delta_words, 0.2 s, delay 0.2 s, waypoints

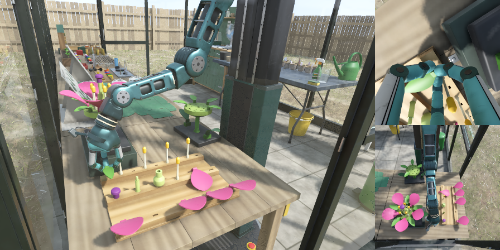R -247 442 627, -8 99 15, 54 -9 84, 3, tips 0 -14 151, 2 1 146, -11 7 151. Base. Camera 509, 2 41 91, 100 -4 0

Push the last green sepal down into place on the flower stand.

R right 3 up 78 near 13 tipaway 0 close 3t500512494i494497496m516491490 B500500500
